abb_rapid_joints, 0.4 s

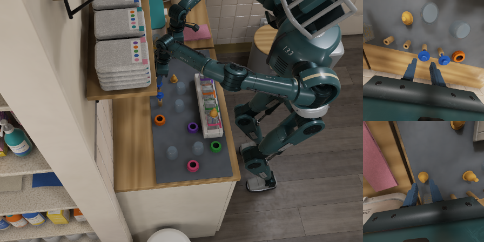R joints 96 44 -101 88 -85 84 -137, 515 -238 957, 0 0 -100, -2 100 0, 30. L joints 101 -7 -109 39 105 -79 45, 617 -21 1006, 17 1 -98, -1 100 0, 34. Torso joints 401. Base. Camera 626 984 2290, -6 -52 -85, -100 9 1
T_ROB_R: MoveAbsJ [96.2,43.7,-101.1,88.1,-85.2,83.5,-137.4], vmax, fine, tool0;
T_ROB_R: g_MoveTo 29.7;
T_ROB_L: MoveAbsJ [100.6,-7.2,-109.3,39.2,105.3,-78.7,45.4], vmax, fine, tool0;
T_ROB_L: g_MoveTo 33.5;
Set_torso [401.3];
Set_base [0.0,0.0,0.0];

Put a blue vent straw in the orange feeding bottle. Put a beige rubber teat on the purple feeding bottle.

T_ROB_R: MoveAbsJ [93.6,43.5,-101.9,87.7,-86.8,80.9,-137.4], vmax, fine, tool0;
T_ROB_R: g_MoveTo 6.6;
T_ROB_L: MoveAbsJ [98.5,-6.8,-109.6,40.1,103.9,-76.6,46.5], vmax, fine, tool0;
T_ROB_L: g_MoveTo 8.5;
Set_base [-0.1,-0.1,0.0];
